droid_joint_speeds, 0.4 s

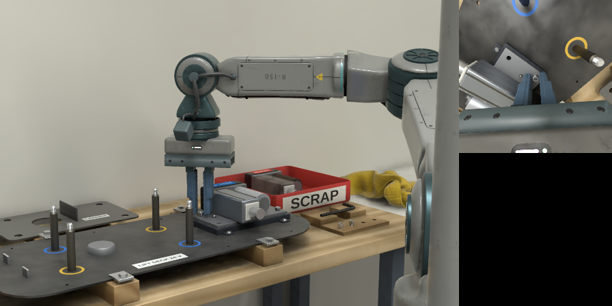R joints 42 72 91 94 108 -90 -88, 597 44 865, 0 0 -100, 63 77 0, 13. Torso joints 410. Camera -496 608 1192, 85 -49 -19, -49 -87 0

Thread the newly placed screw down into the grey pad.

[-0.01, 0.15, 0.15, -0.01, -0.13, -0.16, -2.21, 0.88, -0.002]
